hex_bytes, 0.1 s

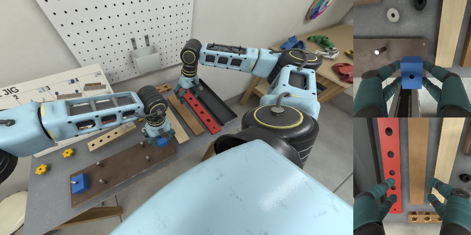R 52 455 441, 0 100 0, -86 0 -51, 63, tips 19 -40 131, 19 40 131, -19 40 131, -19 -39 131. L -66 473 224, 0 100 0, 89 0 46, 33, tips 19 24 131, 19 -25 131, -19 -24 131, -19 24 131. Base. Camera 576, 0 82 57, 100 0 0

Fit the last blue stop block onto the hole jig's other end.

8008008008008008006F18008008008008008008008008008008008007F78058037FA808800D7B800800800800800800800800800800800800800800800
